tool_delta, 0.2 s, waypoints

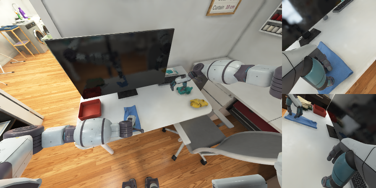R 348 642 639, 0 100 -1, -97 0 24, 57, tips 21 19 153, 30 96 155, 6 97 155. L -70 775 331, 0 100 -3, 0 -3 -100, 20, tips 21 -38 153, 30 -78 155, 6 -78 154. Base. Head -5 48. Camera 1073, 0 74 67, 100 0 0

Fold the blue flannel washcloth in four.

R500500500500500500501t500501500i500500500m500499500 L502510501500500500501t500500500i500500500m500501500 B500500500
